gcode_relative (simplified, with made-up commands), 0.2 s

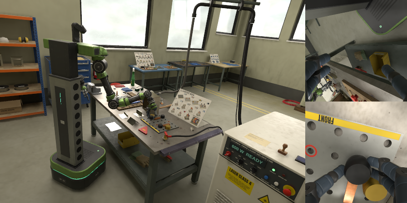R 276 -694 801, 0 1 -100, 20 98 1, 35, tips 0 -25 145, 12 27 146, -12 27 147. L 251 96 823, -31 -66 -69, 68 35 -64, 89, tips 0 54 145, 12 -53 147, -12 -53 147. Base. Camera -1273 -1316 1617, 86 35 -36, 41 -91 10

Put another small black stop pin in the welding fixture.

T1 G91 G1 X-0.7 Y0.8 Z-8.5 A0.3 B-0.6 C0.0 S20.5
T2 G91 G1 X0.0 Y0.0 Z0.0 A0.0 B0.0 C0.0 S89.3
